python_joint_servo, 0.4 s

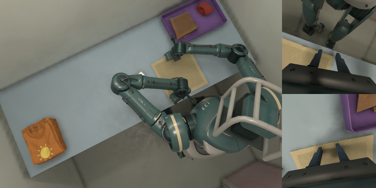R joints 68 4 -83 79 61 -87 62, 469 60 817, 13 4 -99, 21 -98 -1, 44. L joints 93 35 -110 142 91 -70 -56, 192 99 869, -26 -5 -97, -34 94 5, 44. Torso joints 361. Base. Camera 129 351 2061, 13 -4 -99, -25 -97 0
right.servo_j([1.194, 0.069, -1.442, 1.384, 1.068, -1.523, 1.081])
right.gripper.move(0.044)
left.servo_j([1.617, 0.614, -1.914, 2.470, 1.591, -1.230, -0.981])
left.gripper.move(0.044)
torso.move(0.361)
base.move(0.000, 0.000, 0.000)

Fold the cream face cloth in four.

right.servo_j([1.195, 0.064, -1.441, 1.368, 1.062, -1.511, 1.067])
